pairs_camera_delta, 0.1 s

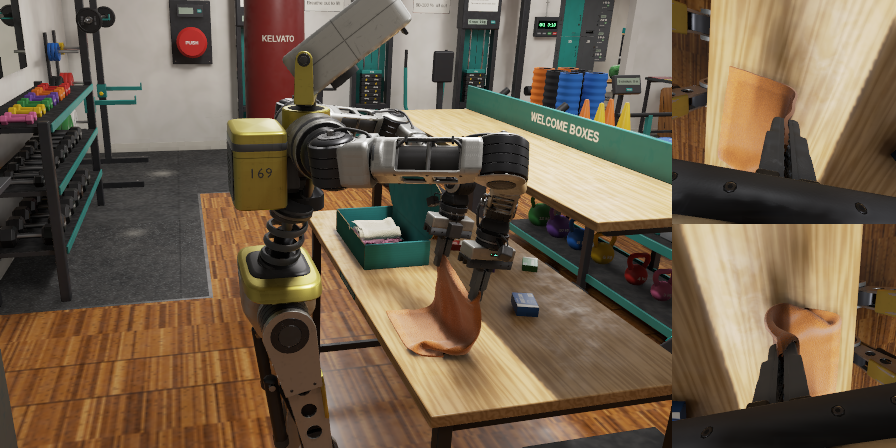R 309 158 1399, -19 94 29, -92 -7 -38, 3. L 262 94 1593, -19 94 28, 95 10 29, 3. Base. Camera 750, 2 -94 -33

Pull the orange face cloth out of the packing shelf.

R: position x=+19 y=+18 z=+10 rotation rx=-0.1 ry=+0.9 rz=-1.1 grip=-3 | L: position x=+18 y=+18 z=+12 rotation rx=+0.2 ry=+0.4 rz=-1.3 | base forward=+0 left=+0 turn_left=+0.0
